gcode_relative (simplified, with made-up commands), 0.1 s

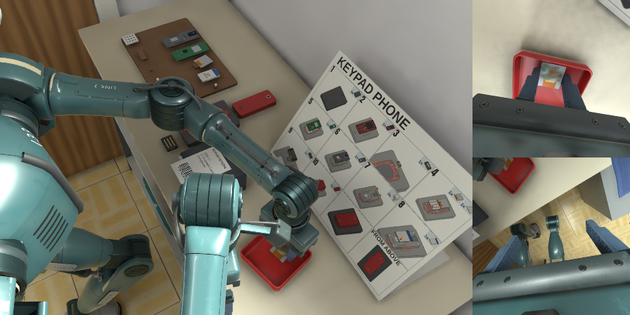R 374 -182 220, 0 0 -100, 0 -100 0, 110. L 529 -80 18, 0 0 -100, 52 -85 0, 37. Base. Camera 348 -430 841, 13 58 -80, 98 -21 0

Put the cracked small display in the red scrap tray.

T2 G91 G1 X0.3 Y0.2 Z-0.3 A0.0 B0.0 C0.0 S50.7
